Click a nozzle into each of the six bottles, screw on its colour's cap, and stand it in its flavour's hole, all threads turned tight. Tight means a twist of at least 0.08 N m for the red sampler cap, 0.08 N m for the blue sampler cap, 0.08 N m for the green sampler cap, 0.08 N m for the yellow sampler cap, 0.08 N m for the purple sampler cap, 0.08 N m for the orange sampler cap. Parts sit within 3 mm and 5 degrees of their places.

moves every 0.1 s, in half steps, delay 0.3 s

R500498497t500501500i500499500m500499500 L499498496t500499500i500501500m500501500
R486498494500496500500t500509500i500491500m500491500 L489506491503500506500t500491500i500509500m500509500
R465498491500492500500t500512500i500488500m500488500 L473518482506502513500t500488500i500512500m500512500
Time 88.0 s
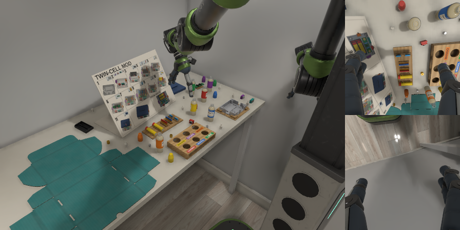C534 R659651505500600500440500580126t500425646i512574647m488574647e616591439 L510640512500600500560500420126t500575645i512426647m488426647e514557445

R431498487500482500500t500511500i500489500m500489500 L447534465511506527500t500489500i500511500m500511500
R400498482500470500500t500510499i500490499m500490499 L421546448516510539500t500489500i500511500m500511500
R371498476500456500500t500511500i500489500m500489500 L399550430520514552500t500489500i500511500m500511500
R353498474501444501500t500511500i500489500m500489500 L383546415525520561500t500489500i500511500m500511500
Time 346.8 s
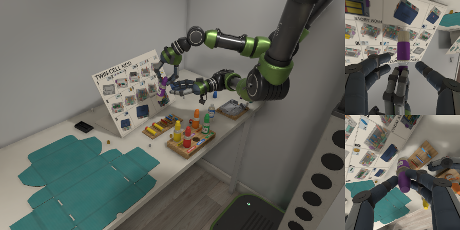C534 R490625500475597501597525506012t500486644i512513645m488516646e607578493 L505633496406523524474493404046t500533645i512470646m488470646e572587422

R529454466507454496500 L480462386502484493500
R553458439509434492500 L477466370502480490500
R571472417510412491500t500513495i500492497m500485494 L476476360503476489500
R580482406512396489500t500515493i500491496m500483493 L476484357504474486500
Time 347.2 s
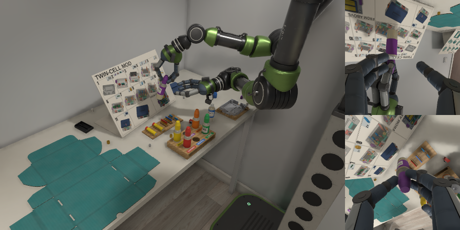C534 R491621499476597500596524513012t500486644i512513645m488516646e607578493 L507628485406526521477495403050t500534646i512467647m488467647e573588411

R583494404513386488500t500517492i500489496m500482492 L475492356504472486500
R580500404513382488500 L473502357504472486500
R577516406513382488500t500516493 L475512359502474487500
R573532410512382486500 L476524363502476487500
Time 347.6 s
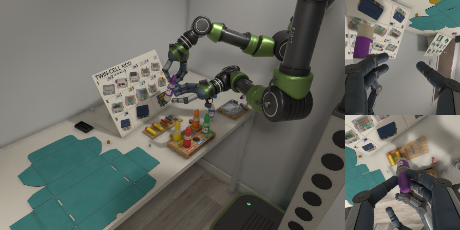C534 R501617487482598496582517555012t500486644i512513645m488516646e610579492 L503625464406532510489497401050t500534646i512467647m488467647e576587396

R560562427512382486500 L480532373502480490500
R545588446512384486500 L482538387502482490500
R528608469511396488500 L486538410502486493500
R515612484509414489500 L491532433
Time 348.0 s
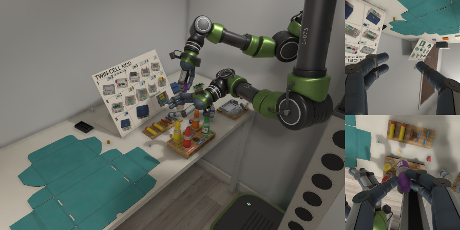C534 R512620473491599496535507593011t500486644i512513645m488516646e610579490 L498627442408539498502499400050t500534646i512467647m488467647e583585386

R507598493506440492500 L496520460
R506578497504464496500 L500510479
R506548497501482499500 L503502492500498500500
R506524500
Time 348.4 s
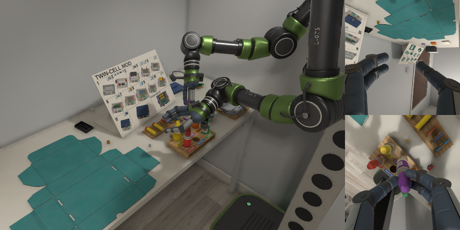C534 R516636468499600499483500599011t500486644i512513645m488516646e601575488 L496633428410542492509500400050t500534646i512467647m488467647e590583383

hold
hold
hold
hold
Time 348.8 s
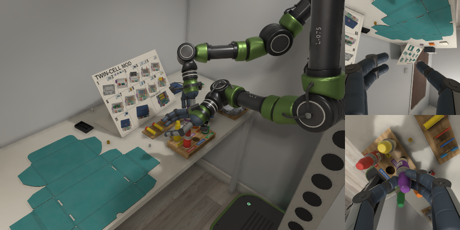C534 R517644468500600500472500596011t500486644i512513645m488516646e597572487 L496634426410542491510500400050t500534646i512467647m488467647e592583383

R499502499504500496500
R496504496509500492500
R496510496 L503498500
R497514497
R500516500
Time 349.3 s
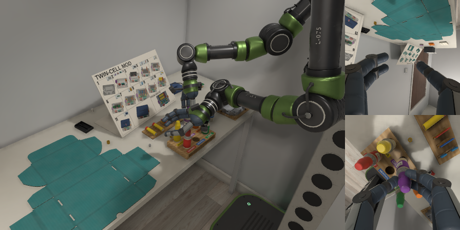C534 R516645468501600501472499596011t500486644i512513645m488516646e596572487 L496634427410543491510500401050t500534646i512467647m488467647e592583383

R503516500
R503516500
R504516502
R503520500i500490496m500481491
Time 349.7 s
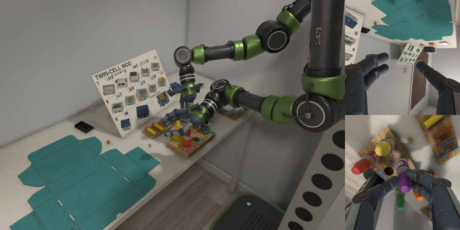C534 R516647468504600504471497596011t500486644i512513645m488516646e592569486 L495634426410543491510500401050t500534646i512467647m488467647e592583383

R503522500
R503524500
R503522500
R503516500
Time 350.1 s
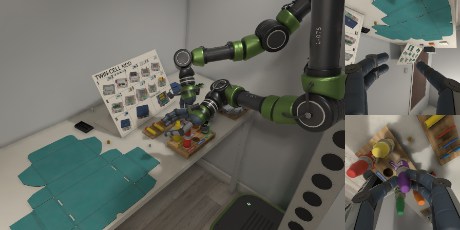C534 R516650468504600504472497596011t500486644i512513645m488516646e591568486 L496634427410542491510500400050t500534646i512467647m488467647e592583383

R503512500
R503506500
hold
hold
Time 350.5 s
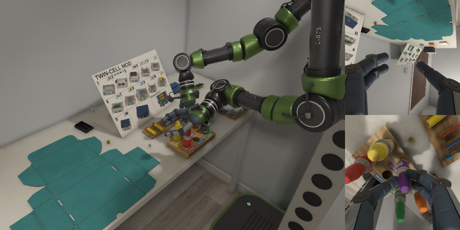C534 R516654468504600504472497596011t500486644i512513645m488516646e589567486 L495634427410543491510500401050t500534646i512467647m488467647e592583383

hold
R503502500500502500500t500512495i500493497m500486494
Rt500504498i500498499m500495498
R503502500500504500500t500499500i500501500m500501500
R504500502t500498500i500502500m500502500
R506490500t500497500i500503500m500503500
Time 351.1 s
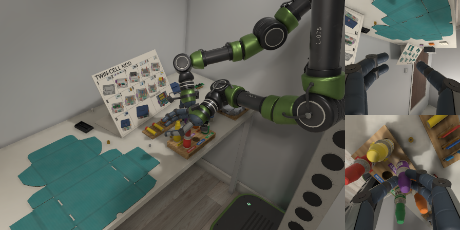C534 R516654468504600504472497596011t500486644i512513645m488516646e589566486 L496634427410542491510500400050t500534646i512467647m488467647e592583383

R506476500500498500500i500503500
R503454500
R504438502t500499500i500502500 L504498504500502500500
R511432506500502500500t500497501i500503501 L506498522501508501500
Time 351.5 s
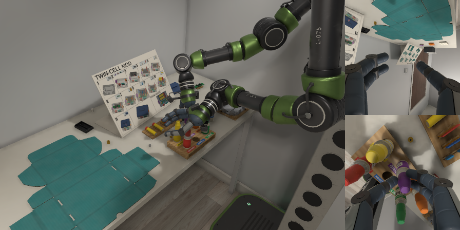C534 R516654468504600504473497596017t500483644i512515645m488519646e589566486 L495634427410543491510500401050t500534646i512467647m488467647e592583383

R525434518500508500500t500497501i500503501 L512498546504516502500
R549440539500520500500t500497501i500503501m500500501 L520498579508528500500
R576446563500536497500t500498501 L529498606516542499500
R603454585500552497500 L540498628520556498500
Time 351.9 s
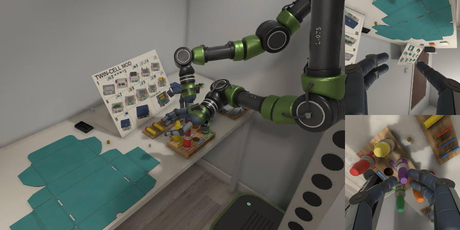C534 R516647468504600504472497596020t500482644i512518646m488520646e593569486 L496634427410543492509500400050t500534646i512467647m488467647e592583383

R621460598499568496500 L552500639523568495500
R628468603499584496500 L565500641526576493500
R628476603497596494500 L575498640526578490500
R629484604497604494500m500501500 L588498636520572490500
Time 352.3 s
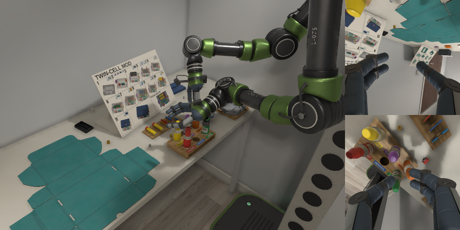C534 R524638476505600503487497599025t500478645i512520646m488521647e606578489 L499634442410542511491506401050t500534646i512467647m488467647e588583380

R631490606497606494500 L598498632513560491500
R633494609497608494500 L610498627505544493500
R635498610497610494500 L617498621497528497500
R636502612497612494500 L629500613489514502500
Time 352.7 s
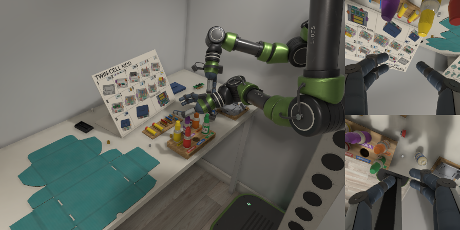C534 R544634491508600499533498594025t500478646i512520646m488521647e629586492 L509634464424542549455519413050t500534646i512467647m488467647e585581374

R635508610499612496500 L636504603483502508500
R632522607500610494500 L641520594480494513500
R628538603500608494500 L639538582478490517500
R618560595499606493500 L623562564481488520500
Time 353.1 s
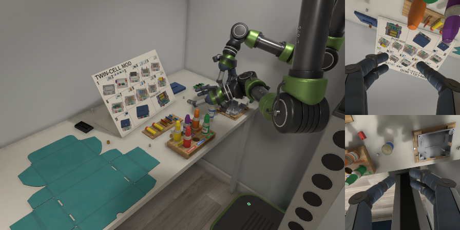C534 R564633508508599492579498561026t500478646i512520646m488521647e651588488 L526634483435543563440521423050t500534646i512467647m488467647e574583379

R610578589499602493500 L600578548484488518500
R602598583500594494500 L568578528488492514500
R597610577500586494500 L540568515
R587612570502572496500 L520546504496498504500
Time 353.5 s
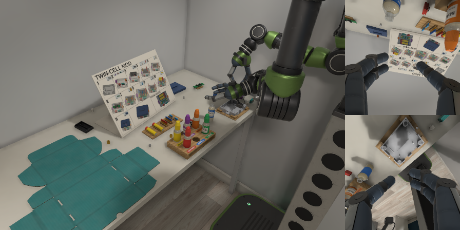C534 R583638524505599486600496507026t500478646i512520646m488521647e663586477 L547639497430544555441508419050t500534646i512467647m488467647e571588401

R576608558502556496500
R556592544502538496500
R537574529502522496500
R520548517
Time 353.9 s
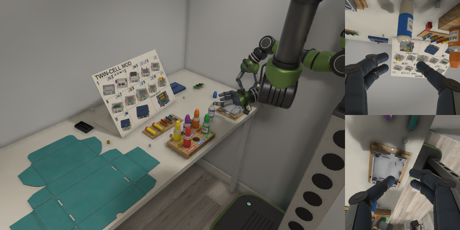C534 R598653537500599483592494461026t500478646i512520646m488521647e663585469 L555650501425542551444500417050t500534646i512467647m488467647e577588416

R511526506
R504510502501502499500
hold
hold
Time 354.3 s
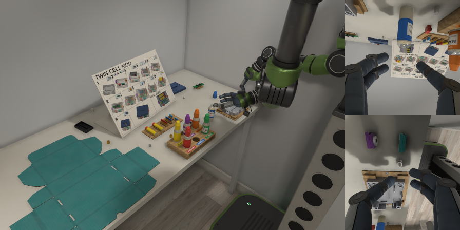C534 R605665543499599484584492446026t500478646i512520646m488521647e660586469 L556651500425542550444500417050t500534646i512467647m488467647e577588417

hold
hold
hold
L499500499
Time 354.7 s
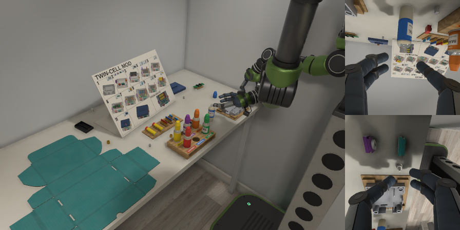C534 R606667543499599484583492445026t500478646i512520646m488521647e660586469 L556651500425542550444500417050t500534646i512467647m488467647e577588417

R497500497
hold
L500500497
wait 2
R499516499501500501500 L496512501
R499534499 L491526502
R499552499 L485542508
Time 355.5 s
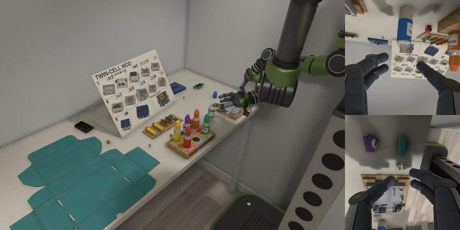C534 R605667543499599484583492445026t500478646i512520646m488521647e660586469 L555651500425542550444500417050t500534646i512467647m488467647e577588417

R499554499 L482556510
R499542499 L480562513
L477566513
L481556512
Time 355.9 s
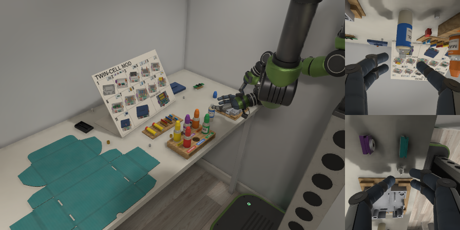C534 R605672543499599485583493445026t500478646i512520646m488521647e659586471 L554655501424542550444499417050t500534646i512467647m488467647e578587419

L485544508
L491526502
hold
L499504499
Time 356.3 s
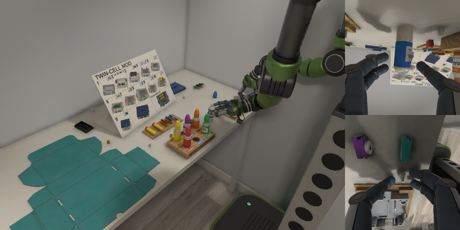C534 R605676543499599484583493445026t500478646i512520646m488521647e658586472 L551665504424542550444499417050t500534646i512467647m488467647e580586427

hold
hold
hold
Rt500508500i500495501m500495500
Rt500508501
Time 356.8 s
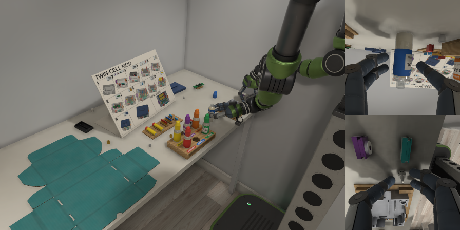C534 R605676543499599485583493445026t500478646i512520646m488521647e658586472 L550668504425542550444500417050t500534646i512467647m488467647e581585431

Rt500508500i500495501
Rt500506500i500494500
Ri500493500
Ri500493499
Ri500493499
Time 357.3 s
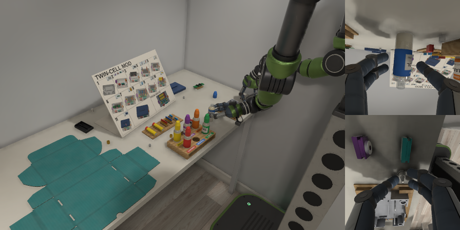C534 R605676543499599485583493445013t500486646i512516648m488517647e658586472 L550668504425542550444500417050t500534646i512467647m488467647e581585431

Rt500502499i500491497
Rt500503498i500490497
Rt500504497i500489495
Rt500506497
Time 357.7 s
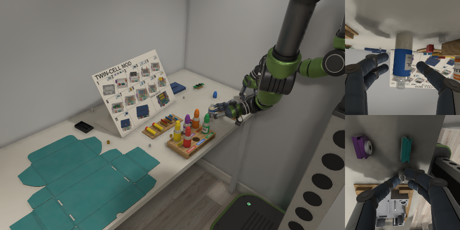C534 R605676543499599485583493445009t500488646i512511648m488516647e658586472 L550668504425542550444500417050t500534646i512467647m488467647e581585431

Rt500508497
Rt500509497i500490495
hold
R500496497 Lt500495500i500504500m500505500
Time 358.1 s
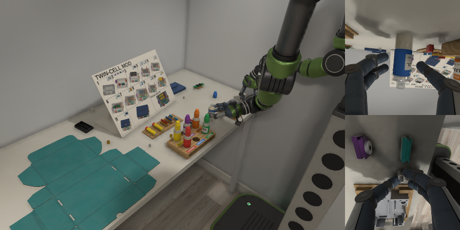C534 R605676543499599485583493445008t500487645i512509647m488516647e658586472 L550668504425542550444499417050t500534646i512467647m488467647e581585431

R499476496500498500500 Li500505500m500506500
R495450494500494500500 Lt500495500i500505500
R480418483500484500500 L500500497499500501500t500494500i500505500m500506500
R459396470500474500500 L500500497497502503500t500494500i500505500m500506500
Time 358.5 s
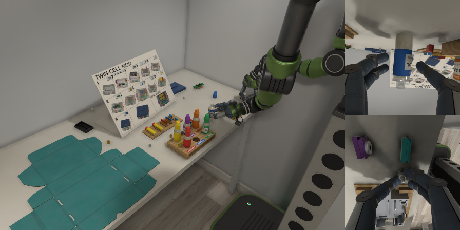C534 R605676543499599485583493445007t500489645i512510647m488516647e658586472 L550668504425542550444499417046t500532646i512468647m488469647e581585431

R436382453500458500500 L501498499499500501500t500494500i500505500m500506500
R417380438499442501500 L501498499500500500500t500494500i500505500m500506500
R396394424499432501500 Lt500494500i500505500m500506500
R381416413499426501500 L499500499500500500500t500499500i500505500m500501500
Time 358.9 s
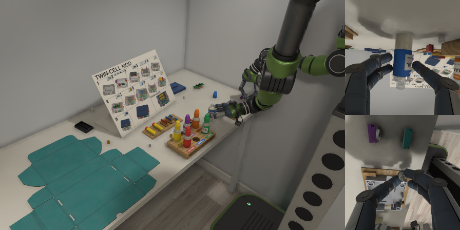C534 R601664541500599485588493452007t500489645i512510647m488516647e661586470 L550668504424542550444498417033t500525646i512474647m488476647e582585432

R369446406499422501500 L499500499t500496498i500503499m500504498
R363470400497420500500 L499500499500500500500t500490496i500507498m500509497
R358486397497420500500 L500500497501500499500t500483493i500511496m500513495
R357494395499424501500 Lt500482493i500512495m500514495
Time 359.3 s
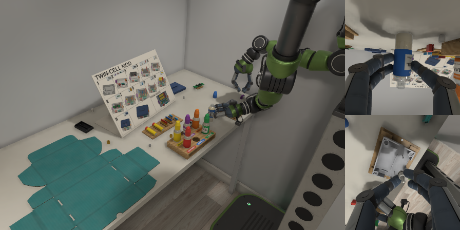C534 R586649530505599486599493485007t500489645i512510647m488516647e663586475 L550668504424542550444498417028t500523646i512478647m488478648e582585432

R363498400499436501500 Lt500484494i500512496
R377502409499450501500 Lm500514495
R406512429499466501500
R436520450499478501500 L501498499
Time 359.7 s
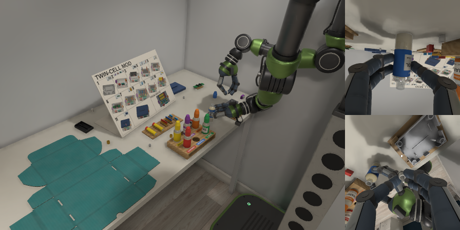C534 R565646515511599489596492526007t500489645i512510647m488516647e654588486 L550668504425542550444499417025t500521645i512479646m488479647e582585432

R466518471
R484512485
hold
hold
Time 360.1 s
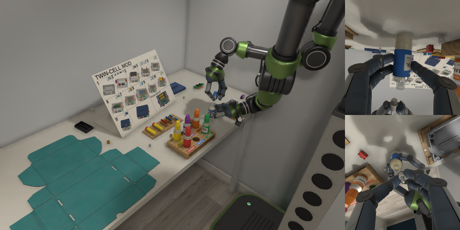C534 R550648505513599491590492544007t500489645i512510647m488516647e642588491 L550668504425542550444499417025t500521645i512479646m488479647e581585431

hold
hold
R503508497506500495500
R504514499510500491500
R504516499512500489500
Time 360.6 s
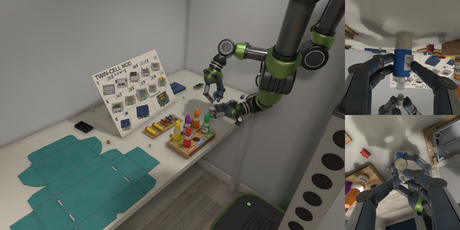C534 R549649504513599491589493545007t500489645i512510647m488516647e640588491 L550668504425542550444499417025t500521645i512479646m488479647e581585431

R501514499
hold
hold
hold
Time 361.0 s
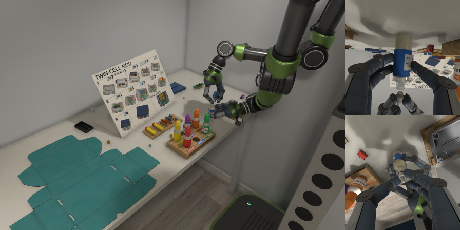C534 R549651504516599494589488545007t500489645i512510647m488516647e639588492 L550668504425542550444499417025t500521645i512479646m488479647e581585431

R501500499
hold
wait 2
Rt500492500i500506500m500506500
Rt500490501m500509501
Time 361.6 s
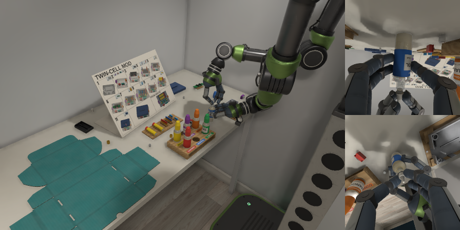C534 R549652504518598496589486544007t500489645i512510647m488516647e638587492 L550668504425542550444499417025t500521645i512479646m488479647e581585431

Rt500483504i500512503m500512502
Rt500483504i500512503m500512502
Rt500483503i500512503m500512502
Rt500483501i500512502m500512501
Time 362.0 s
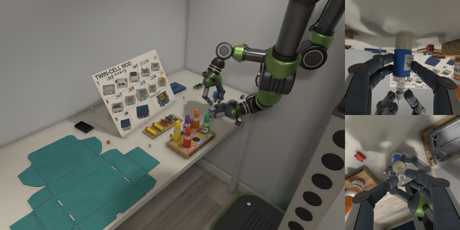C534 R549652504518598496589486544019t500482646i512514647m488522647e638587492 L550668504425542550444499417025t500521645i512479646m488479647e581585431

Rt500482501i500512502m500512501
Rt500482499i500512501m500512500
Rt500483499i500512501m500512500
Rt500486498i500512500m500512499
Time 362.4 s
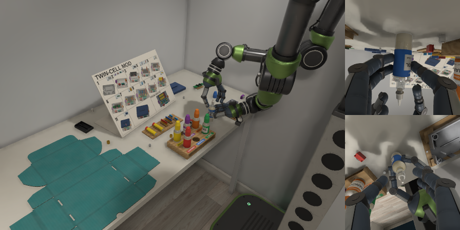C534 R549652504518598496589486544055t500461649i512529651m488537650e638587492 L550668504425542550444499417025t500521645i512479646m488479647e581585431

Rt500490499i500513500m500512499
Rt500492499i500513499m500511499
Rt500493499i500513498m500509499
Rt500493499i500513498m500507499
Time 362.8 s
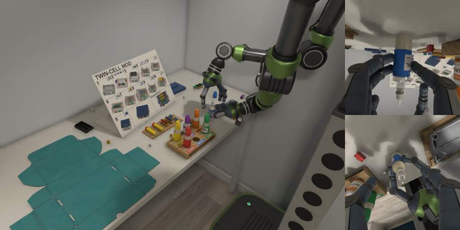C534 R549652504518598496589486544089t500441648i512543652m488551650e638587492 L550668504425542550444499417025t500521645i512479646m488479647e581585431

R501500499500498500500t500489498i500521496m500513499
R501506499500488506500m500512498
R500514500500476508500m500510498 Lt500485495i500513495m500515495
R499524501499458514500
